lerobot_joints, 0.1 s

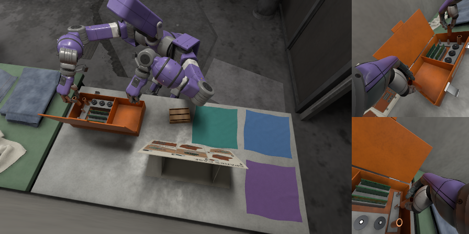R joints 134 35 -75 89 -110 81 -134, 642 -107 141, 2 3 -100, 99 13 3, 10, tips 15 33 124, 23 56 125, 7 61 125, -10 43 56. L joints 138 54 -62 125 82 -104 67, 463 169 183, -1 0 -100, -100 0 1, 12, tips 14 -33 124, 23 -60 125, 6 -59 126, -11 -43 56. Torso joints 270. Base. Camera 759 624 955, -38 -27 -89, -59 81 1
{"right_j1.pos": 134.0, "right_j2.pos": 35.3, "right_j3.pos": -75.2, "right_j4.pos": 89.2, "right_j5.pos": -110.5, "right_j6.pos": 81.5, "right_j7.pos": -134.1, "right_grip.pos": 11, "right_thumb_x.pos": 15.0, "right_thumb_y.pos": 33.1, "right_thumb_z.pos": 124.0, "right_index_x.pos": 23.4, "right_index_y.pos": 55.7, "right_index_z.pos": 124.6, "right_middle_x.pos": 6.9, "right_middle_y.pos": 60.7, "right_middle_z.pos": 125.0, "right_ring_x.pos": -9.9, "right_ring_y.pos": 43.0, "right_ring_z.pos": 56.0, "left_j1.pos": 138.1, "left_j2.pos": 54.2, "left_j3.pos": -62.3, "left_j4.pos": 125.5, "left_j5.pos": 82.5, "left_j6.pos": -104.0, "left_j7.pos": 66.7, "left_grip.pos": 12, "left_thumb_x.pos": 14.2, "left_thumb_y.pos": -32.5, "left_thumb_z.pos": 124.2, "left_index_x.pos": 23.2, "left_index_y.pos": -59.5, "left_index_z.pos": 124.9, "left_middle_x.pos": 6.1, "left_middle_y.pos": -58.6, "left_middle_z.pos": 125.6, "left_ring_x.pos": -10.8, "left_ring_y.pos": -43.2, "left_ring_z.pos": 56.0, "t1.pos": 270.4, "forward.pos": 0.0, "left.pos": 0.0, "turn_left.pos": 0.0}

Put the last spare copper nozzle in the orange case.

{"right_j1.pos": 131.8, "right_j2.pos": 34.9, "right_j3.pos": -76.1, "right_j4.pos": 89.1, "right_j5.pos": -112.5, "right_j6.pos": 79.1, "right_j7.pos": -133.5, "right_grip.pos": 0, "right_thumb_x.pos": 16.2, "right_thumb_y.pos": 48.8, "right_thumb_z.pos": 119.2, "right_index_x.pos": 22.0, "right_index_y.pos": 49.2, "right_index_z.pos": 122.1, "right_middle_x.pos": 6.2, "right_middle_y.pos": 51.0, "right_middle_z.pos": 120.9, "right_ring_x.pos": -9.9, "right_ring_y.pos": 43.0, "right_ring_z.pos": 56.0, "left_j1.pos": 138.1, "left_j2.pos": 54.2, "left_j3.pos": -62.3, "left_j4.pos": 125.4, "left_j5.pos": 82.5, "left_j6.pos": -104.0, "left_j7.pos": 66.7, "left_grip.pos": 0, "left_thumb_x.pos": 14.7, "left_thumb_y.pos": -44.4, "left_thumb_z.pos": 120.5, "left_index_x.pos": 21.8, "left_index_y.pos": -52.8, "left_index_z.pos": 122.2, "left_middle_x.pos": 5.9, "left_middle_y.pos": -52.9, "left_middle_z.pos": 122.7, "left_ring_x.pos": -10.8, "left_ring_y.pos": -43.2, "left_ring_z.pos": 56.0, "t1.pos": 270.4, "forward.pos": 0.0, "left.pos": 0.2, "turn_left.pos": 0.0}
